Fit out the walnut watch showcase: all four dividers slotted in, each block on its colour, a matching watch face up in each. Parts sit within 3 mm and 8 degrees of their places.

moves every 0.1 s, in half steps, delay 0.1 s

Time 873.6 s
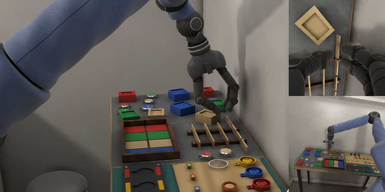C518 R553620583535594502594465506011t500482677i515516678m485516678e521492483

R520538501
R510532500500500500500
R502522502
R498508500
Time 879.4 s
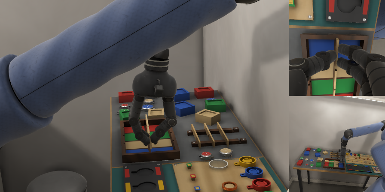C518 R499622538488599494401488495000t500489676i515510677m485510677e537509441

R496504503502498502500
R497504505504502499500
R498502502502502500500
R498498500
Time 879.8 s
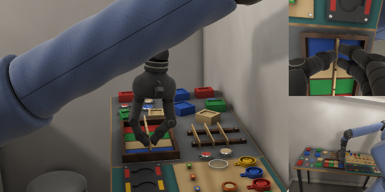C518 R499623539488599495401488492000t500489676i515510677m485510677e537510441

hold
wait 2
R496498499500500498500
R496500499502500498500
R498504498504500497500
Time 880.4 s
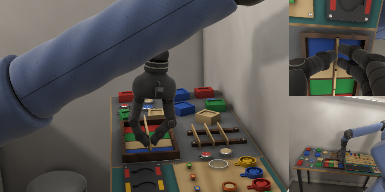C518 R499623539488599495401488493000t500489676i515510677m485510677e537510441

R498506498504500499500
R498504498
R498500500502500500500
Rt500517492i500487494m500486494
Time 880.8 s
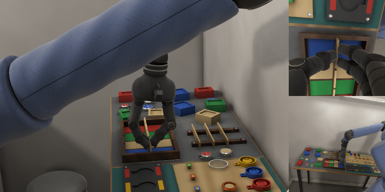C518 R499624538489599497401489492000t500489676i515510677m485510677e538511440

hold
hold
R496498503502500500500
hold
R496496501502500500500
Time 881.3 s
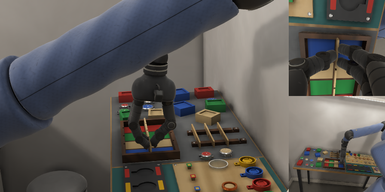C518 R499624539489599498401489493000t500489676i515510677m485510677e538512439

hold
R496498501502500500500
hold
R498500500502500500500
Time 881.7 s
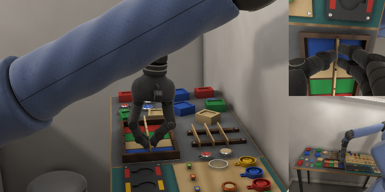C518 R498624539489599499401489493000t500489676i515510677m485510677e538512438

R498500500
R498500500502500500500
R498498500
hold
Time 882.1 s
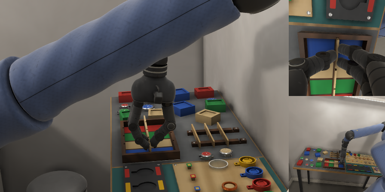C518 R498625539489599500401489492000t500489676i515510677m485510677e538513437

hold
hold
R498498498500500502500
R497500496499500504500
R497506496e501502494
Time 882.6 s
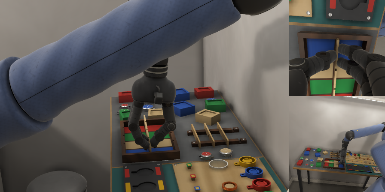C518 R498625538488599501401488493000t500489676i515510677m485510677e538513437

R498508498500500500500e501504496
R498508498
R498510498
R498508498
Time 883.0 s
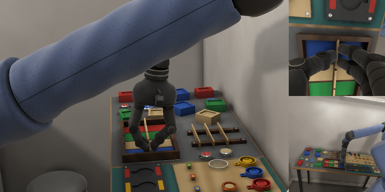C518 R498627538488599500401488493000t500489676i515510677m485510677e539514437

R498504498
Rt500508497i500493498m500493497
Rt500501500i500499500m500499500
Rt500499500i500501500m500501500
Rt500498500i500503500m500503500
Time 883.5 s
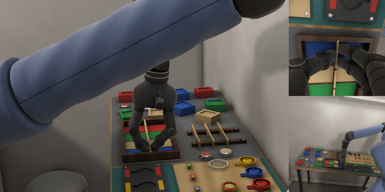C518 R498628538488599500401488493000t500488676i515511678m485511678e539514437

Rt500497499i500504499m500504499
hold
Rt500498500i500502500m500502500
Rt500498501m500502501
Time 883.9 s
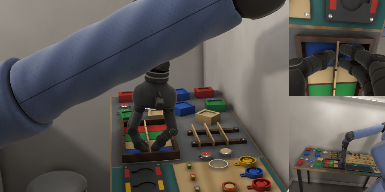C518 R498628538488599500401488493008t500485676i515515677m485515677e539515437

Rt500498501i500501501
Ri500501501
Rt500498500
hold
Rt500498500
R498488500
R498468500
R516456507501500496500
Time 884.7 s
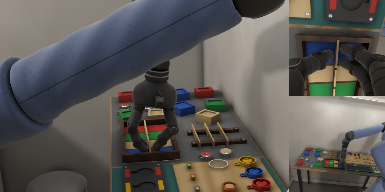C518 R499627538488599500401488493012t500482676i515516678m485516678e539514437

R550456522500500488500m500501500e487470506
R580468537499500482500e486468527
R595484544500500478500e492478536
R594498540500502476500e496490537
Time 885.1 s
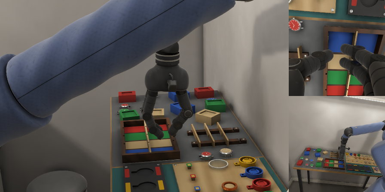C518 R512619543497600501400497492013t500482676i515516678m485516678e536508438

R585506534500502478500e500496535
R564512527501500482500e503502530
R538516518502500487500e505508519
R518516509
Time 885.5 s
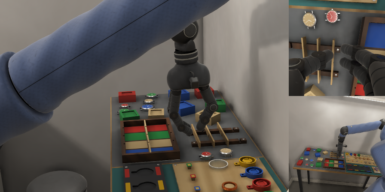C518 R529621550510599501401510493013t500481676i515516678m485517678e536506446

R505506503501500496500
hold
hold
hold
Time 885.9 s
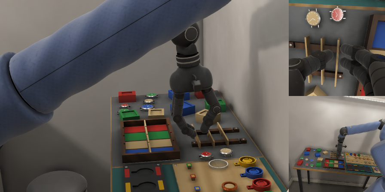C518 R531622551512599501401512493013t500481676i515516678m485517678e536507447

R498510502
R496520503
R496524501
R496520499
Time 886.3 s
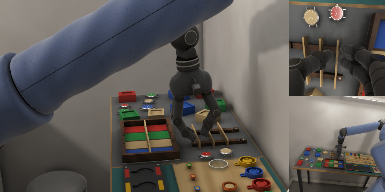C518 R531626551512599501401512493013t500481676i515516678m485517678e537508448

R498514498
R498508500
hold
Rt500501500
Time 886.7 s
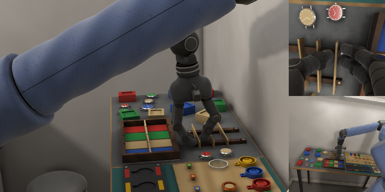C518 R530629551512599501401512493013t500481676i515516678m485517678e538511449

Rt500503500i500496500m500496500
Rt500504500i500495500m500495500
Rt500504500i500495500m500495500
Rt500505500i500495500m500495500
Rt500505500i500495500m500495500
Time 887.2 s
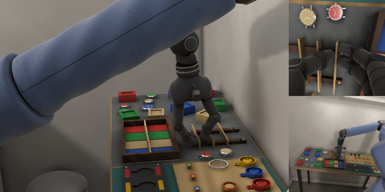C518 R531629551512599501401513493006t500484677i515512678m485512678e538511449

Rt500505500m500495500
Rt500504498i500497498m500497498
Rt500511495i500492496m500493496
Rt500518491i500487494m500488494
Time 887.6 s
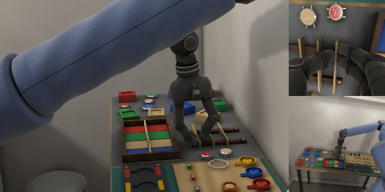C518 R530628551513599501401513493002t500485677i515509679m485509679e538510449

Rt500519491i500486494m500487494
Ri500485493m500486494
hold
hold
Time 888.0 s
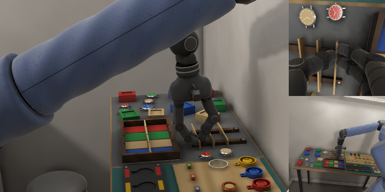C518 R530629551513599501401513493000t500488676i515509678m485509677e538511449

R496486499
R494470499500502500500e493488495
R487446498500510502500e486474490
R475432498503522504500e472452489
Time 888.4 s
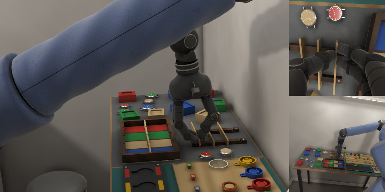C518 R530626551512599501401512494000t500488676i515509678m485509678e537509448

R455448496505544505500e470452489
R435472491505566507500e486478490
R427488490506576509500e503502491
R427494490506578511500e507512491
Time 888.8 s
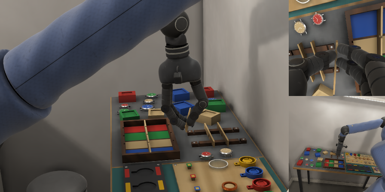C518 R521616550509600501404509526000t500488676i515509678m485509678e532500446

R427496490506576511500e508514490
R425498491504576511500e509514492
R425498491502578510500e510514496
R427500490500578510500e510516498
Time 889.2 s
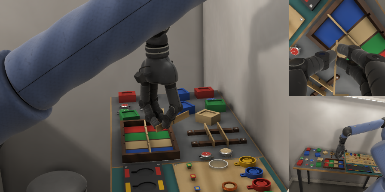C518 R505615548503600502434500575000t500488676i515509678m485509678e532501445

R431504490500572512500e510516498
R437508491500566510500e512518498
R454514494499546508500e512520500
R477524498499522504500
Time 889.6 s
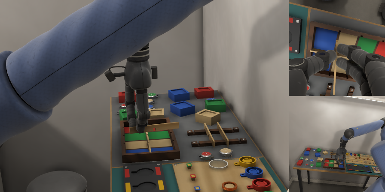C518 R491616546498600503483497599000t500488676i515509678m485509678e534503446

R492522501500508502500
hold
hold
hold
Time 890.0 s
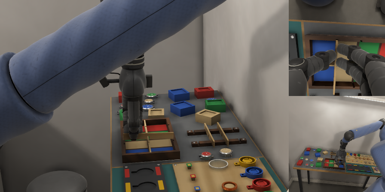C518 R488621545496600503494497600000t500488676i515509678m485509678e535506448

hold
R498500502498498500500
R497504505492498499500
R497504507492498501500
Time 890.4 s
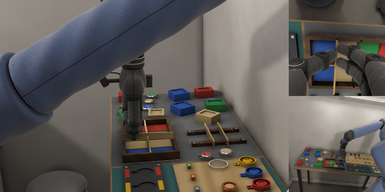C518 R488621545496600503493497600000t500488676i515509678m485509678e535506448

R501502504497498505500
R502502498499504504500
R499502496498510502500
R498502498500508498500
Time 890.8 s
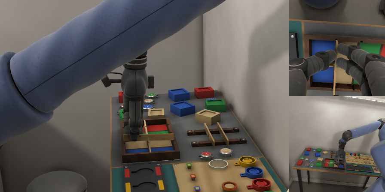C518 R488622546493600499495501600000t500488676i515508678m485509678e536507451

R500504500501500496500
R500502500499498496500
R498500500
R498498500500500498500
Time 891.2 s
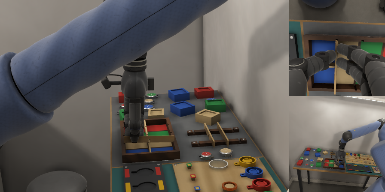C518 R488623546495600499496501600000t500488676i515508678m485509678e536507452

R498498500
hold
R498498500502502500500
R496498501506502499500
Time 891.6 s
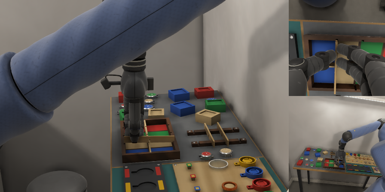C518 R488623546496600499496501600000t500488676i515508678m485509678e536506452

R496502499508502497500
R496504499505502493500
R494506501502500489500
hold
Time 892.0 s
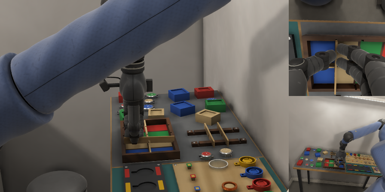C518 R488624546498600503497497600000t500488676i515508678m485509678e536507450

hold
hold
R498498498
R496500499
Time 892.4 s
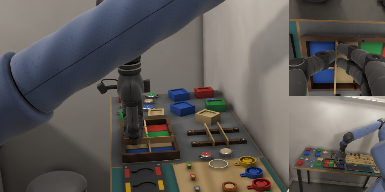C518 R488624546501600503497497600000t500488676i515508678m485509678e536506452

R496502499
R496504499e498500502
R498506498
R498508498500500498500
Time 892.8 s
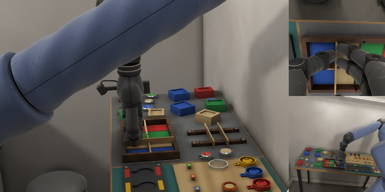C518 R488625546501600503496497600000t500488676i515508678m485509678e535506452

R498510498
R496508501
Rt500515493i500487494m500486494
Rt500507497i500494497m500494497
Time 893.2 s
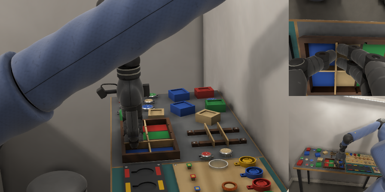C518 R488627546502600503496497600000t500488676i515508678m485509678e536507453

R498498498t500499500i500501500m500501500
Rt500498500i500502500m500502500
Rt500497500i500503500m500502500
R496498501t500496500i500503500m500503500
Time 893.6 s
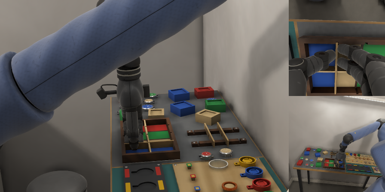C518 R488628545502600503496497600002t500486676i515510678m485511678e536507453

Ri500503500m500503500
Rt500499500i500503500
Ri500503500
Rt500501500i500503500
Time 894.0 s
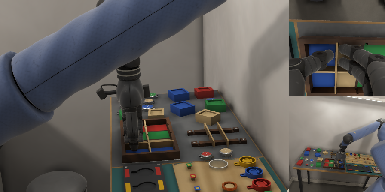C518 R488628545502600503496497600009t500483676i515513678m485515678e536507454

hold
hold
R498476500
R502454502500496498500
R531454505497470496500i500502501m500501500e490480475
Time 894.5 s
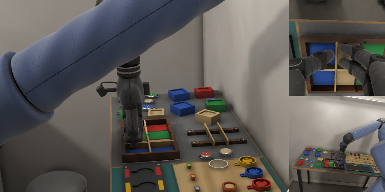C518 R488624546502600503496497600009t500484676i515515678m485515678e535506453

R562466507497442494500t500499500i500501500e493486471
R579480511497430494500i500501500m500502500e481470475
R581490512497428492500m500501500e479468483
R581492512495426493500t500499500e488484490
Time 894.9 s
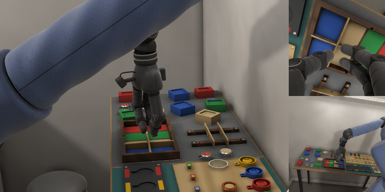C518 R502619547504600502455500589011t500483676i515516678m485516678e532500448

R581496510495426493500e497498494
R581498510494426491500e502500498
R579500511494426491500e500500502
R579500513494426491500
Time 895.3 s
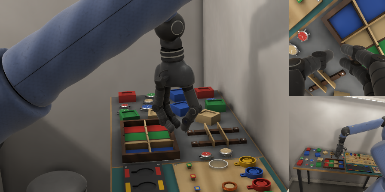C518 R520618549508600501414506551012t500482676i515516678m485516678e530498446

R577504511493430493500e511518504
R571510510493436493500
R552516507495452493500
R529518505497470494500
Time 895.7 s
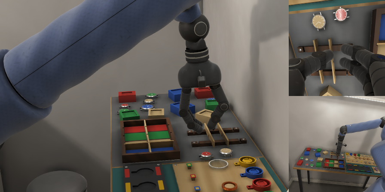C518 R537620551510599501401510503012t500482676i515516678m485516678e532500447

R511512502499484496500
hold
hold
hold
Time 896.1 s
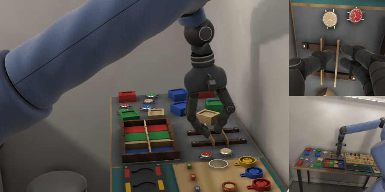C518 R540623552512599501401512493012t500482676i515516678m485516678e532501448

hold
R498508502
R496518503
R496522501
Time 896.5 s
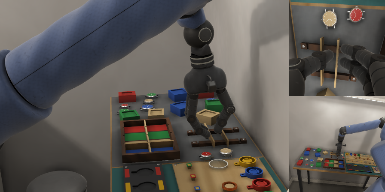C518 R540624552512599501401512493012t500482676i515516678m485516678e533502449

R498520498
R498514498
R498508500
hold
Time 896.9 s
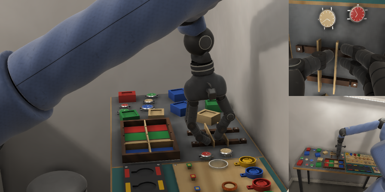C518 R540629552512599501401512493012t500482676i515516678m485516678e534504450

hold
Rt500503501i500496500m500495500
Rt500504501
Rt500504500i500496500m500494500
Rt500506499i500495500m500494499
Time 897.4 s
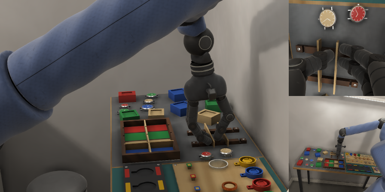C518 R540629552513599501401513493007t500484677i515513678m485512678e534505450

Rt500506499
Rt500501500i500495500m500499500
Rt500504498i500498499m500496499
Rt500512495i500493497m500491496
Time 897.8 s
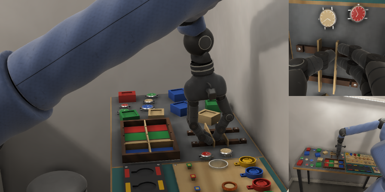C518 R540629552513599501401513493002t500485677i515510678m485510679e534505450

Rt500519491i500488494m500486493
Rt500519491i500487494m500485493
Rt500519491i500487494m500485493
hold
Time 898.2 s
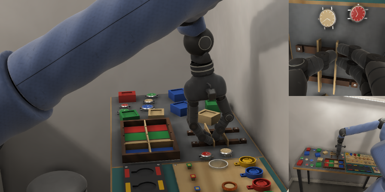C518 R540629552513599501401513493000t500488676i515509678m485509678e534505450

hold
R496488501e496494501
R492470499500502500500
R484444501500508502500
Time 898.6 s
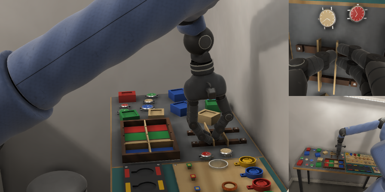C518 R540627552512599501401512493000t500488676i515509678m485509678e534504450

R472430503503520504500
R446444507505542505500e499498496
R424470509505564507500e507508507
R415488513506574509500e507510515
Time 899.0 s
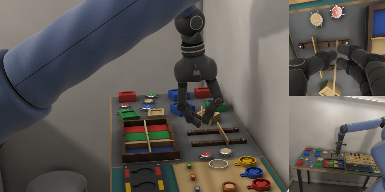C518 R531616553510599502402510517000t500488676i515509678m485509678e532500447

R411494513506574509500e505510515
R411496511504574510500e507512517
R411498511504574511500e507512519
R411500513504574511500e509512519
